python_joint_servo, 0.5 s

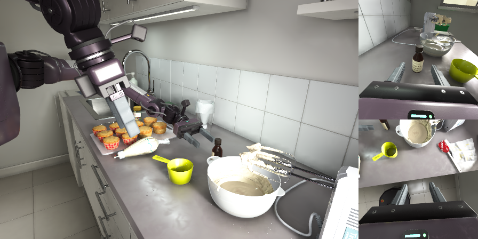R joints 135 19 -111 93 -68 27 125, 540 -20 262, 31 14 -94, 66 -75 10, 55. L joints 78 72 -110 79 16 30 -96, 655 360 67, 75 -61 -25, -63 -78 0, 67. Torso joints 729. Camera 716 -378 410, -20 92 -33, 98 21 1
right.servo_j([2.363, 0.326, -1.943, 1.615, -1.185, 0.477, 2.180])
right.gripper.move(0.055)
left.servo_j([1.365, 1.256, -1.915, 1.381, 0.271, 0.521, -1.680])
left.gripper.move(0.067)
torso.move(0.729)

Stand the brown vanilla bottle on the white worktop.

right.servo_j([2.362, 0.325, -1.945, 1.613, -1.185, 0.477, 2.179])
left.servo_j([1.409, 1.346, -1.913, 1.448, 0.216, 0.551, -1.704])
